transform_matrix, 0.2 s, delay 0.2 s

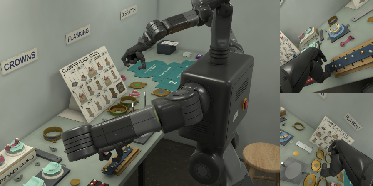R 453 -208 302, 0 0 -100, 100 0 0, 28, tips 16 17 107, 16 77 108, 6 43 74, -10 40 66, -21 39 60. L 342 161 54, 4 1 -100, -98 -20 -4, 5, tips 17 -33 106, 18 -61 108, 6 -43 74, -10 -40 66, -22 -39 60. Base. Camera -384 1159 944, 46 -78 -43, -86 -51 0
right matrix: 0.001 1.000 -0.002 0.453 1.000 -0.001 -0.001 -0.208 -0.001 -0.002 -1.000 0.302; gripper: 0.028; thumb: 0.016 0.017 0.107; index: 0.016 0.077 0.108; middle: 0.006 0.043 0.074; ring: -0.010 0.040 0.066; little: -0.021 0.039 0.060
left matrix: 0.198 -0.979 0.039 0.342 -0.980 -0.198 0.008 0.161 0.000 -0.040 -0.999 0.054; gripper: 0.005; thumb: 0.017 -0.033 0.106; index: 0.018 -0.061 0.108; middle: 0.006 -0.043 0.074; ring: -0.010 -0.040 0.066; little: -0.022 -0.039 0.060
base: 0.000 0.000 0.000

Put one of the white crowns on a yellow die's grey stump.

right matrix: 0.001 1.000 -0.002 0.453 1.000 -0.001 0.001 -0.209 0.001 -0.002 -1.000 0.302; middle: 0.006 0.044 0.074; ring: -0.010 0.041 0.065
left matrix: 0.258 -0.965 0.056 0.336 -0.966 -0.258 0.013 0.144 0.002 -0.058 -0.998 0.042; index: 0.017 -0.062 0.108; middle: 0.006 -0.043 0.075; little: -0.021 -0.038 0.059
